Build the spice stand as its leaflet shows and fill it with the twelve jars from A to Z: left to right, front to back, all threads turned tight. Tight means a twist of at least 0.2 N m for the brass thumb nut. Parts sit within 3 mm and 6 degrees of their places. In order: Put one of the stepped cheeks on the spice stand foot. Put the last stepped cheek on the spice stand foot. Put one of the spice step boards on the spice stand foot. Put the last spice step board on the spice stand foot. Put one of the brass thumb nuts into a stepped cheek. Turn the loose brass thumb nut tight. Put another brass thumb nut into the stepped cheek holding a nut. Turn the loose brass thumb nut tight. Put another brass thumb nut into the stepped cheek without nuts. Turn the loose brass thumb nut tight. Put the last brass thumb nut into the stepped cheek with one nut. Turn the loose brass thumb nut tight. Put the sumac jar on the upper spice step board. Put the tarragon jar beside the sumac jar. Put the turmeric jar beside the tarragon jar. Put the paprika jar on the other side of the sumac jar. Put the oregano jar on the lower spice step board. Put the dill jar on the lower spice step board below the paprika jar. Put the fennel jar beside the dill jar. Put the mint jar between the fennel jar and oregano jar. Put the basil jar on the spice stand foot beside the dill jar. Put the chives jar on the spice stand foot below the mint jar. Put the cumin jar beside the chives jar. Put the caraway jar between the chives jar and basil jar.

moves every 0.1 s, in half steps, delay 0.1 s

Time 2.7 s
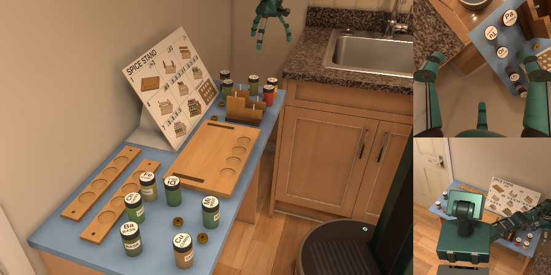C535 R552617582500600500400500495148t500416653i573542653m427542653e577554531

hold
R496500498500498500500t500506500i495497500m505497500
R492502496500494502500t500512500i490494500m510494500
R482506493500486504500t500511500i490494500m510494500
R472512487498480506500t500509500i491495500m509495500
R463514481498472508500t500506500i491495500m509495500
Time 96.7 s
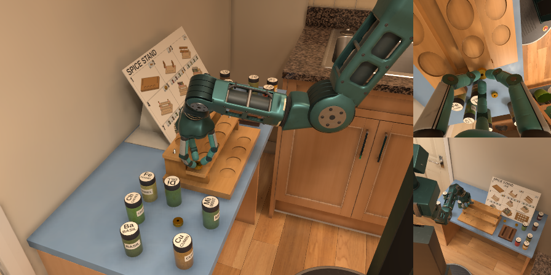C535 R489645433501600500555499417014t500487652i514508653m485509653e564594410

R498510502500430502500
R498516502500480502500
R502514500500542500500
R502510498500588500500t500500501
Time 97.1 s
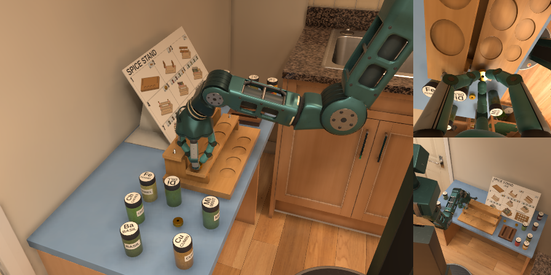C535 R488646434500600500582500443014t500488652i514508653m485509653e567595411

R500510498500614498500t500501501
R500510498500620498500t500502501
R500510498500622498500
R500508498502614500500
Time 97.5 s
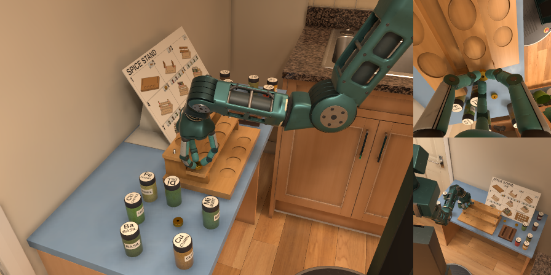C535 R489646434500600500519500402013t500489653i514508653m485509653e556591410

R500502498502574498500t500499500
R498494498502524498500
R498492498500462498500
R500494500500414500500t500499499
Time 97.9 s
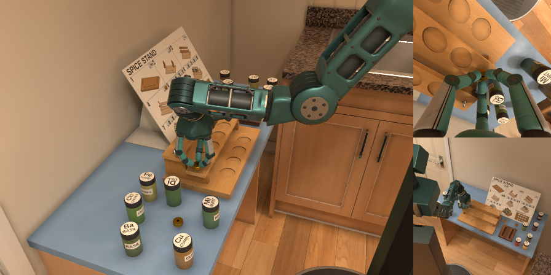C535 R488646434500600500481500402014t500488653i514508653m485509653e552589410

R504498500500388500500
R504498502500382500500
R502500502500382500500
R500500502500392502500t500500501
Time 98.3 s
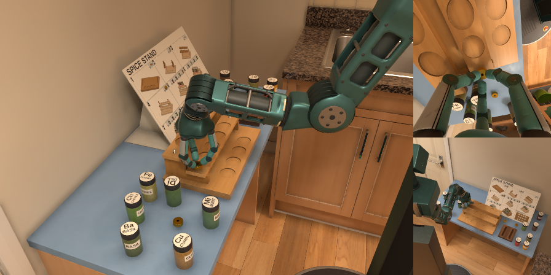C535 R489645433501600500555500417014t500487652i514508653m485509653e564594410

R498500502500430502500
R498500502500470502500
R500500500
hold
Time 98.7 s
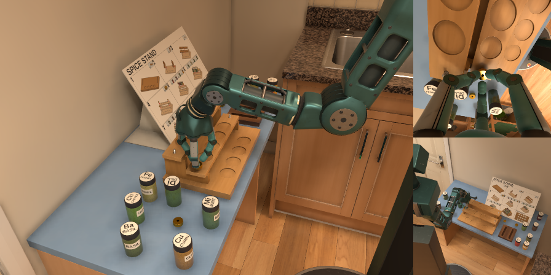C535 R488645434500600501585500447014t500487653i514508653m485509653e568595411

hold
hold
R500510500
R500518500500508500500
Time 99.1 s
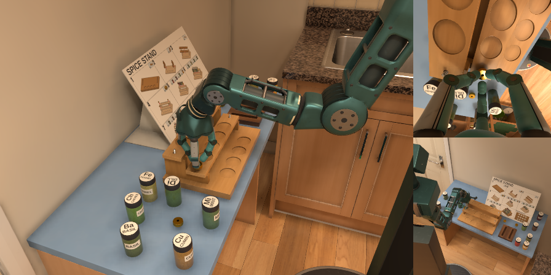C535 R488645434500600501585500447014t500487653i514508653m485509653e568595411

R502516500500546498500
R502512498500590498500
R502512498500614498500
R502510498500618500500t500499500
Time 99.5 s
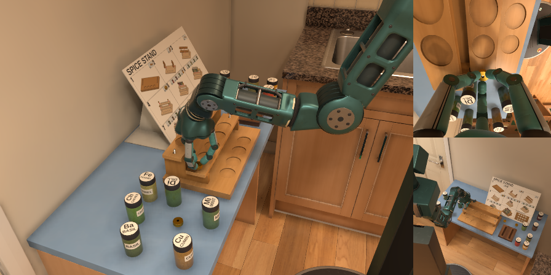C535 R488646434500600500548500412014t500488652i514508653m485509653e562593410

R502510498500620498500
R500508498500612498500t500498501
R500500498500574498500
R498492498500524498500
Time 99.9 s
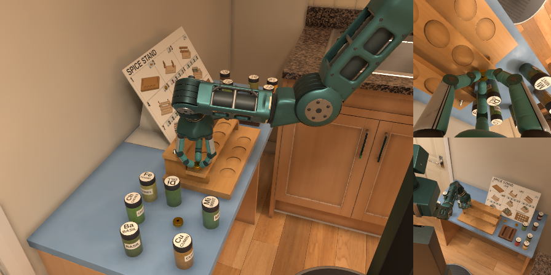C535 R489646434500600500478500402014t500487652i514508653m485509653e551588410

R500492498500460498500t500501500
R500494500500412500500
R504498500500388500500
R504498502500384500500
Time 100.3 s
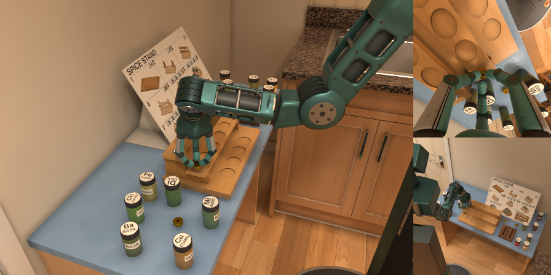C535 R488645433501600500526500404014t500488653i514508653m485509653e558592410

R502500502500382500500
R498502502500390502500
R496510502500428502500
R498516500500478502500
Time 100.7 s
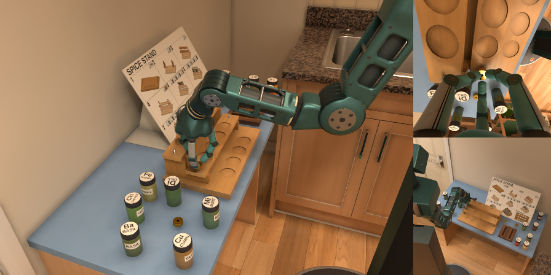C535 R488645433501600501581500442014t500488653i514508653m485509653e566595411

R502516500498542500500
R504512498498590500500t500499500
R502512498500614500500
R500512498500620498500t500499500
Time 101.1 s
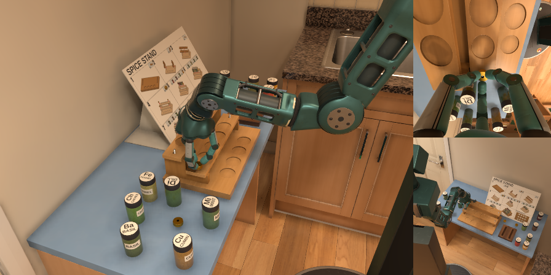C535 R489646434500600500548500412013t500488652i514508652m485509653e562593410

R500510498500622498500i501500501
R498508498502614498500t500499501
R498500498502574498500
R498492500502524500500
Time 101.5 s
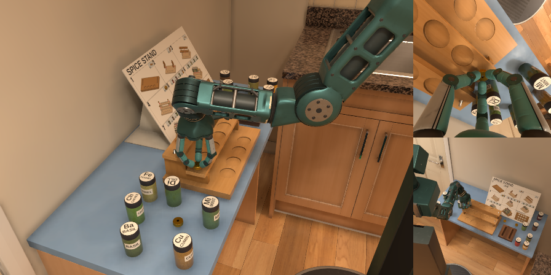C535 R489646433500600500479500402014t500488653i514508653m485509653e550588410

R498492500500462500500t500501500
R500496500500414500500
R504498500500388500500t500501500
R504498500500384500500
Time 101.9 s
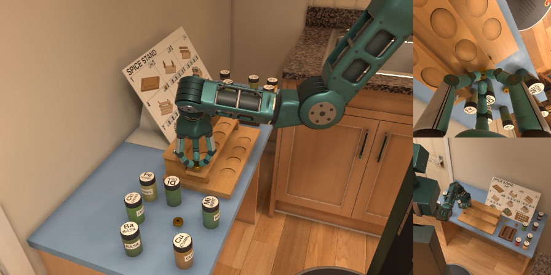C535 R488645433501600499527499404014t500488653i514508653m485509653e558592410

R502498502500382500500
R500502502500390502500
R498510502500430502500
R498518502500480502500
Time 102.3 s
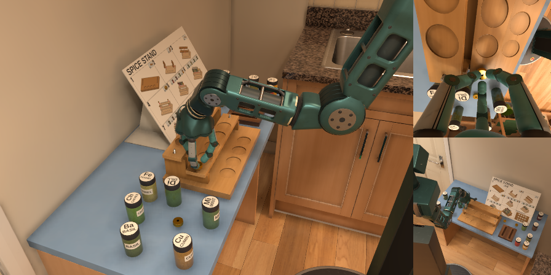C535 R488646433501600500583500444014t500488653i514508653m485509653e567595411

R502514500500542500500
R504512498500588498500t500497500
R504512498500614498500t500495501
R502512498500620498500t500495501
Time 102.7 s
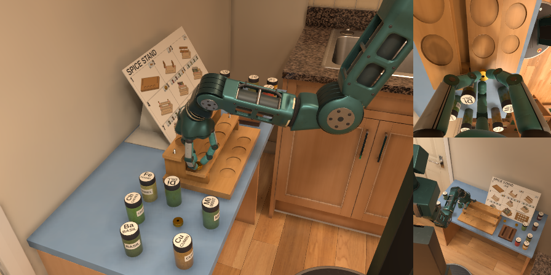C535 R488647434500600500548500412014t500489651i515508653m485509653e562593410

R502510498500622498500t500495502
R500508500502614498500
R500500500502574498500
R500492500502524498500
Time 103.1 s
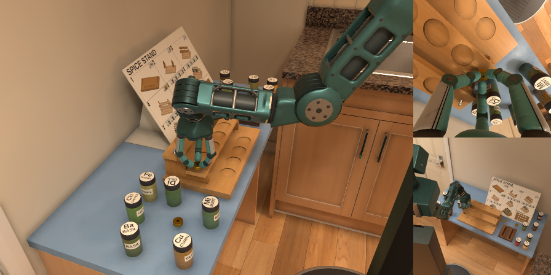C535 R489647434500600500482500402015t500488651i515509653m485509653e552589410

R500492500500462498500
R502494500500414500500t500498501
R504498500500388500500
R504498502500384500500
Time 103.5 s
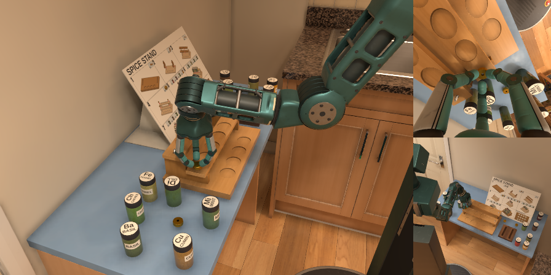C535 R488646433500600500516500401017t500484653i515508653m485509653e555590410

R500500502500382500500
R498502502500390502500
R498510502500428502500
R500516502500478502500
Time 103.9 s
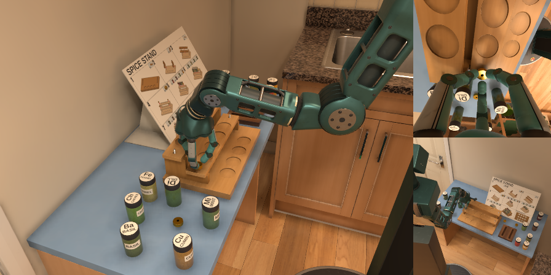C535 R488646434500600500583500445017t500483654i514508653m485509653e567595411

R502514500500542500500
R502512498500590500500
R500510498500614498500
R498510500500620498500t500499500m499501501
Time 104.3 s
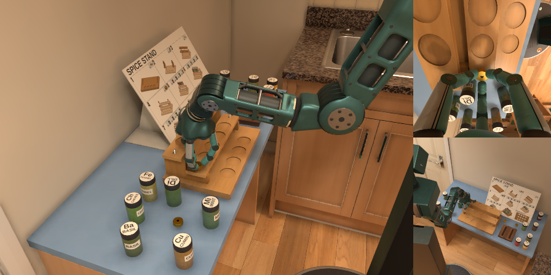C535 R489647433500600500548500412017t500483654i515508653m486508652e562593410

R498508502502622498500t500498500m498501501
R500506502502614500500t500497501
R500494502504574500500
R500484500502524498500
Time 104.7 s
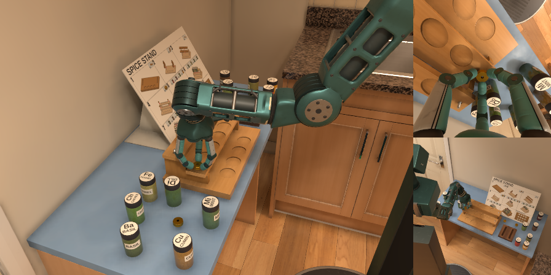C535 R489648433499600499482499402023t500480654i517510654m483510653e553589410

R498484500500462498500i498499499
R500494500500414500500
R504500502500388500500
R504500502500382500500
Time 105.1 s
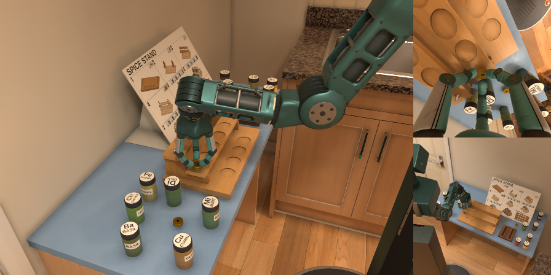C535 R489646433501600499526499404021t500479655i515509653m484509653e558592410

R500498502500382500500
R500502502500390502500
R498510500500428502500
R500518500500480502500
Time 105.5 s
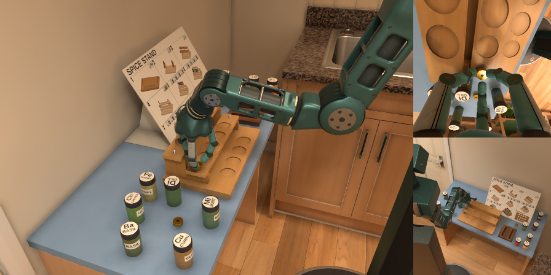C535 R488646434500600500583500445021t500479655i515509653m484509653e567595411

R502516500500542500500t500499500
R502510500500588500500t500496501
R498506500500614500500
R496502500500620500500t500497501
